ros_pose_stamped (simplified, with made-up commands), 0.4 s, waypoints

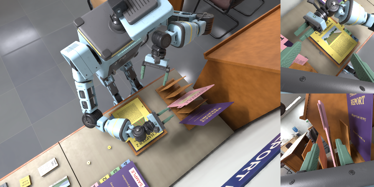R 529 -57 207, 15 99 0, 92 -14 -37, 37. L 375 -43 379, 30 -51 -81, -91 -41 -8, 110. Base. Camera 672 -401 1195, -32 28 -90, 69 72 -2
right_pose: {position: {x: 0.5288, y: -0.0567, z: 0.2071}, orientation: {x: -0.614, y: -0.352, z: -0.438, w: 0.554}}
right_gripper: {position: 0.0374}
left_pose: {position: {x: 0.3754, y: -0.0426, z: 0.3789}, orientation: {x: 0.793, y: -0.525, z: 0.279, w: 0.134}}
left_gripper: {position: 0.1100}
base: {forward: 0.0000, left: 0.0000, turn_left: 0.000}

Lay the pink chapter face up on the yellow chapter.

right_pose: {position: {x: 0.5426, y: 0.0439, z: 0.2072}, orientation: {x: -0.615, y: -0.349, z: -0.440, w: 0.553}}
left_pose: {position: {x: 0.3755, y: -0.0425, z: 0.3789}, orientation: {x: 0.793, y: -0.525, z: 0.279, w: 0.134}}
base: {forward: -0.0001, left: -0.0001, turn_left: 0.000}
